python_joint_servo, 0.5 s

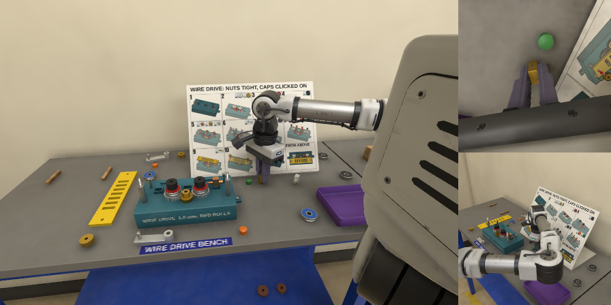R joints 54 92 -90 114 -88 90 -58, 693 25 24, 1 -1 -100, 88 47 0, 12. Torso joints 605. Base. Camera 143 184 412, 88 -9 -47, -11 -99 -1
arm.servo_j([0.936, 1.606, -1.564, 1.986, -1.544, 1.565, -1.009])
arm.gripper.move(0.012)
torso.move(0.605)
base.move(0.000, 0.000, 0.000)

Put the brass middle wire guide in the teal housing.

arm.servo_j([0.936, 1.647, -1.506, 1.979, -1.483, 1.601, -1.012])
arm.gripper.move(0.000)
